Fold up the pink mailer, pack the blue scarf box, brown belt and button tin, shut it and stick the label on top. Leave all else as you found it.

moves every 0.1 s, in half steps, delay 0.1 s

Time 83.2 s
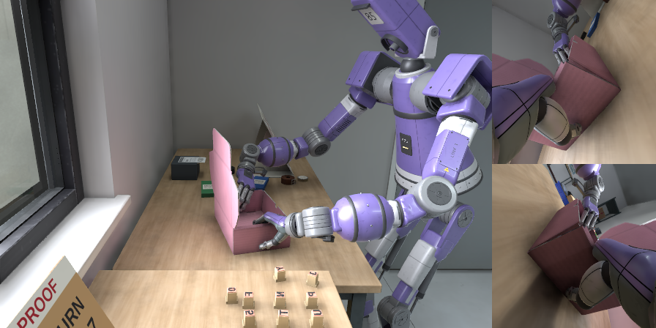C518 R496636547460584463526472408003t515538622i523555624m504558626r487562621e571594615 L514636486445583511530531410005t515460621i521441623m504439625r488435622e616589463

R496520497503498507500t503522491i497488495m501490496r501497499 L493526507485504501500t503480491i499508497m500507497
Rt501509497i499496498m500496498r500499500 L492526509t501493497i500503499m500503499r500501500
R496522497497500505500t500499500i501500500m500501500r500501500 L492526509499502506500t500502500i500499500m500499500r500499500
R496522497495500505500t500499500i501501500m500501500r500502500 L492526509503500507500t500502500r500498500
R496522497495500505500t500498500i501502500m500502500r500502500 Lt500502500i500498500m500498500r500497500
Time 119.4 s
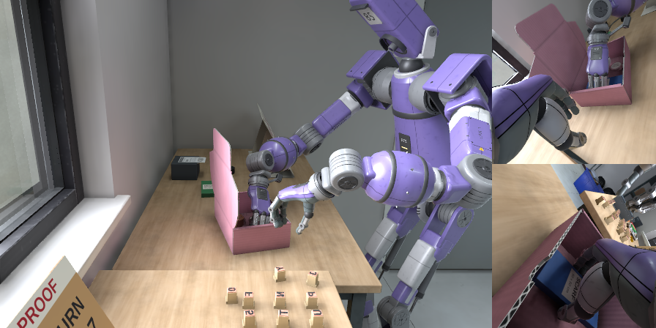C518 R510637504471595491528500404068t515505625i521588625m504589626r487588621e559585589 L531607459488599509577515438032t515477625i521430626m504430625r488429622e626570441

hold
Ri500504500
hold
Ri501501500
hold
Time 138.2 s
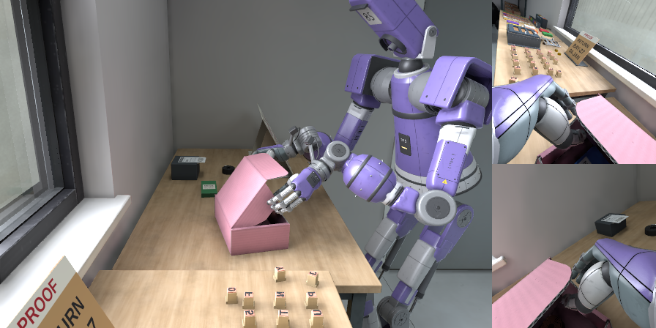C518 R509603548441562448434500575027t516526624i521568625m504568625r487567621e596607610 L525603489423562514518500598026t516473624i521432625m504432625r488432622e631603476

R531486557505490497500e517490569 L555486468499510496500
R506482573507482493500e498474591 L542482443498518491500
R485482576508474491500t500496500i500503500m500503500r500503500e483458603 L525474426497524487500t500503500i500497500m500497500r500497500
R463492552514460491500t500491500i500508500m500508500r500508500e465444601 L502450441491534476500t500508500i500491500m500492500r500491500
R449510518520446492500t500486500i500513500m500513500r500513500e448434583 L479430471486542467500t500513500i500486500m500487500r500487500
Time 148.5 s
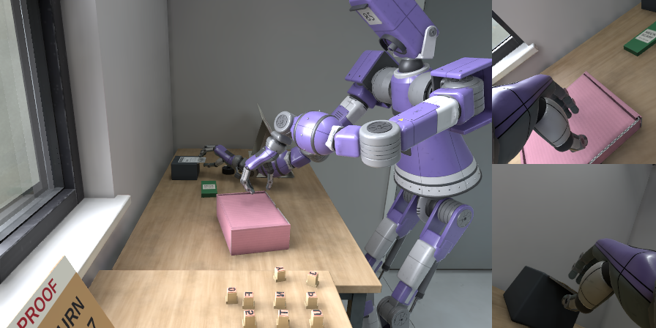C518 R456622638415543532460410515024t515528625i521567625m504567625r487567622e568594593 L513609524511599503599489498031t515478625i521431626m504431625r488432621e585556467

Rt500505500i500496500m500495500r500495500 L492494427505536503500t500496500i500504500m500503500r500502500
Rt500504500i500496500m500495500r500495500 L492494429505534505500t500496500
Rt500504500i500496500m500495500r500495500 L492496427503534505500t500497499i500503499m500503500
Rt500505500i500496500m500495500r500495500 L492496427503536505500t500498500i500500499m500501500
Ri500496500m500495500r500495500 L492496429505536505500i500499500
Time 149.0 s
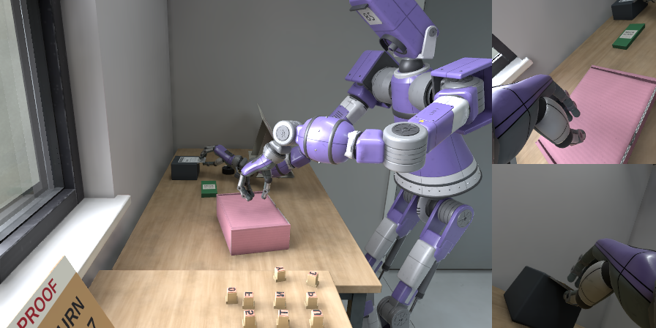C518 R456622638415543532460410515011t515534625i521561625m504559625r487560622e568594593 L511607504508600504594494465020t515471624i521436625m504435625r488434621e594555455

Rt500505500i500496500m500495500r500495500 L492496427505536505500
Rt500505500i500496500m500495500r500495500 L492496427503536505500
R504494499t500505500i500496500m500495500r500495500 L492496427504536503500
R511484496t500505500i500496500m500495500r500495500 L493494431504536503500
R514472491500496500500t500500499i500495500m500500499 L497496456502524502500
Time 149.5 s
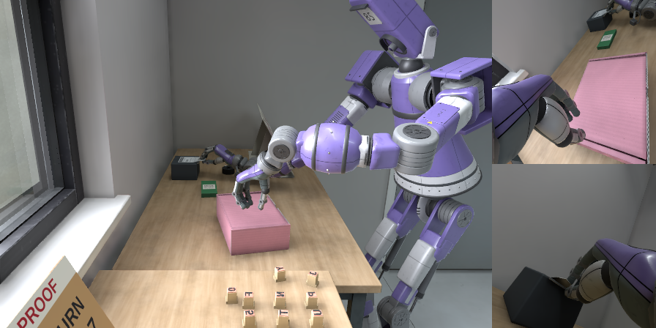C518 R457621638416543532460410515000t516539625i521556625m504554626r487552622e569595591 L508606485507600507577499437021t515471625i521434625m504435625r488434621e595555454

R516462483502492502500i500495500 L499498484
R515450477500488502500t500505498i500499499m500498499r500497500 L500500500500502502500
R516440471500484500500t500510497i499498498m500496499r500500499
R519434459500482500500t501516495i499496497m500494498r500501500
R520436453500482500500t501514495i499494497
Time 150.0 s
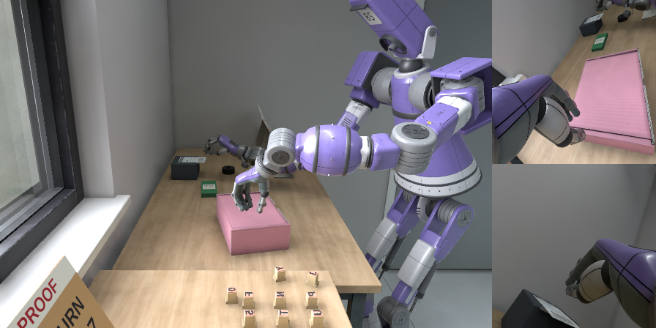C518 R462607630412543522458410510000t515544623i521554625m504551624r487550621e582603592 L508605483505600507575500433021t515471625i521434625m504435625r488434621e595555454

R522442443500482502500
R524450433500482502500m501497499
R526456424500482502500
R527460416500480500500t501504499i500497499m501499500
R528464410500480500500t501501500i500498500
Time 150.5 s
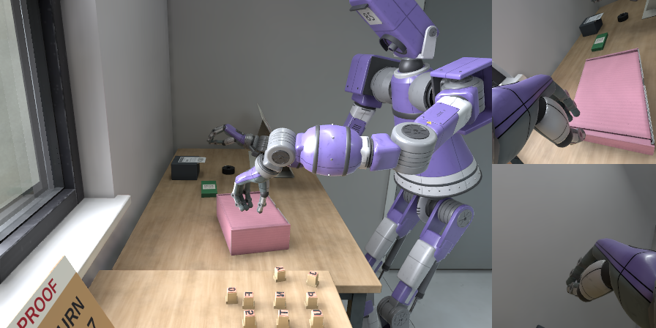C518 R469592608410543505457410502000t515545623i521555625m504551625r487551622e595607610 L508605483506600507575500433021t515471625i521434625m504435625r488434621e595555454

R531468406500480500500t501500500i500499500m500499500e516496544
R531468406500482500500e509494535
R532466404500482500500t500501499e500492529
R531470408500484500500t500502499e497494514
R531474406500484500500i500498499e496500499
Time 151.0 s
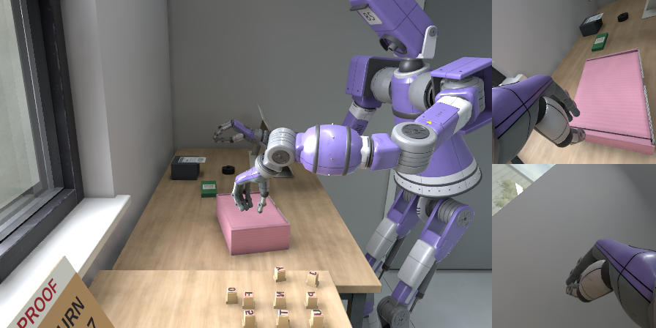C518 R477585585410543492457410497000t515543623i521555625m504550625r487551622e597606618 L508605483506600506575500433021t515471625i521434625m504435625r488434621e595555454

R533480407500490502500e500506478
R537488406e509512455
R542496404500500500500e517516438
R543506407500506500500e514514442
R546516405500512500500e509508447
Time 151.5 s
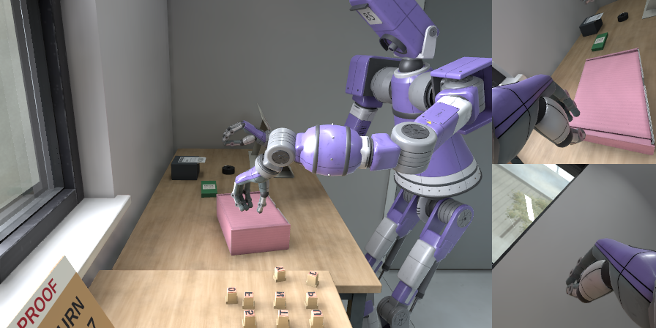C518 R487583559410543490458410496000t515543623i521555625m504550625r487551622e599609606 L508606483506600507575500433021t515471625i521434625m504435625r488434621e595555454

R546520405500514500500e501502453
R545522407500514500500e490498457
R548524404500516500500e479496455
R548524406500518500500e469492451
R548524406500518498500e465486442
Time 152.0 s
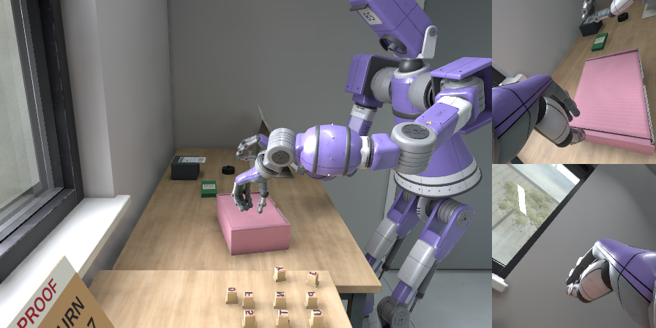C518 R500588534409542504458409502000t515543623i521555625m504550625r487551622e596608593 L508606483506600506575500433021t515471625i521434625m504435625r488434621e595555454

R548524404500516498500e472482429
R545522407500516500500e477478424
R530514441e484484448
R511504478500504498500e494494480
R500502500
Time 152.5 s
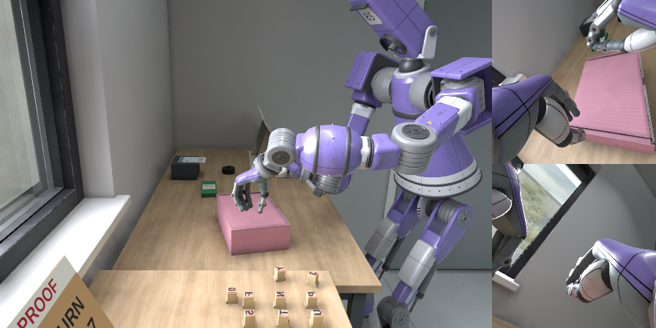C518 R509593516410542514458409507000t515543623i521555625m504550625r487551622e591604578 L508606483506600507575500433021t515471625i521434625m504435625r488434621e595555454

hold
hold
hold
R500502500
L502500498
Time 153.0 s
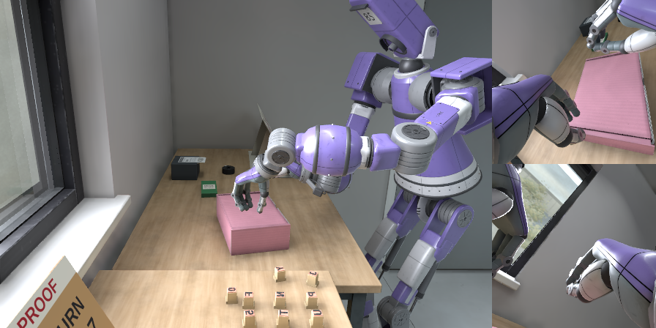C518 R509593516411543514458410507000t515543623i521555625m504550625r487551622e591604579 L508605483505600506575500433021t515471625i521434625m504435625r488434621e595555454

hold
R500500498
hold
hold
R497500504
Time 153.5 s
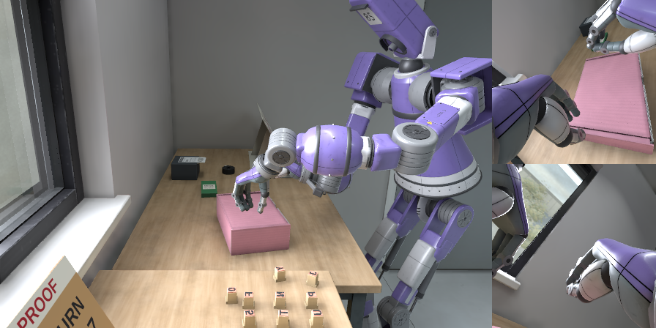C518 R509593516411543514458410507000t515543623i521555625m504550625r487551622e591604578 L509605482505600506575500433021t515471625i521434625m504435625r488434621e595555454

R489508514
R470522537500502498500e500504520
R445538569501506496500e503508533
R426552601501508494500e502510549
R416562634501510494500e503512564
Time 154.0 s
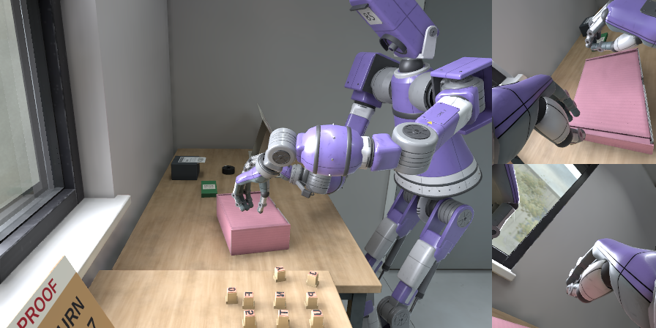C518 R499601530412545517455411508000t515543623i521555625m504550625r487551622e591606586 L509606482505600507575500433021t515471625i521434625m504435625r488434621e595555454

R412562664501510494500e505508575
R417560689499510494500e510506584
R424552713499512496500e510502590
R437538720499512496500e511498588
R451518721498512498500e513492586
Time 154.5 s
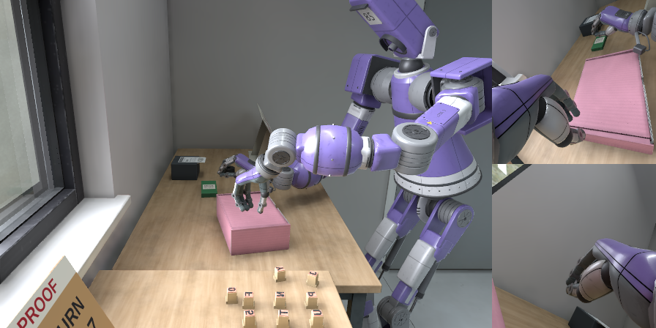C518 R476616588417550526452413513000t515543623i521555625m504550625r487551622e593607608 L508605482505600507575500433021t515471625i521434625m504435625r488434621e595555454

R466500707498510500500e513486578
R479488684500508502500e513484568
R487482655499506504500e509484557
R494482609500504502500e508488540
R497484573500504502500e505492527
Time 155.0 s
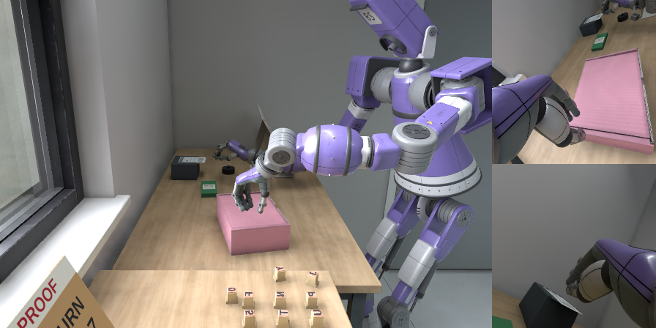C518 R472613628418549530454413516000t515543623i521555625m504550625r487551622e596603625 L509605483505600507575500433021t515471625i521434625m504435625r488434621e595555454

R499490535e502496513 L500500500
hold
R500498500
hold
hold
R494512499500504502500t500501500i500499500m500502500r500502500
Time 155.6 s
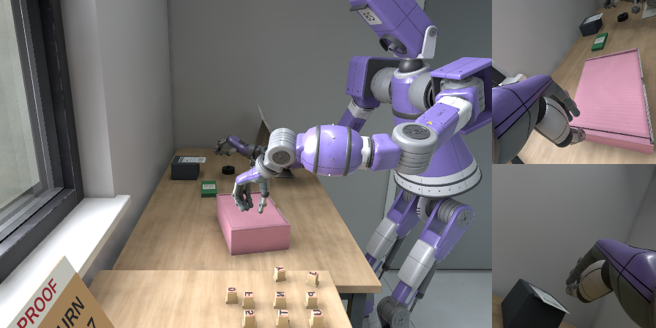C518 R472611632418548531455412517000t515543623i521555625m504550625r487551622e596602627 L509605483505600506575500433021t515471625i521434625m504435625r488434621e595555454

R486522499502508502500t500492501i500506500m500508500r500509500
R482526498504512503500t500483501i500513500m500516500r500516501
R482526498501512504500t500481501i500515501m500512500r500518500
R484526499501510504500i500511500m500513500r500512500
R484524499501510504500i500505500
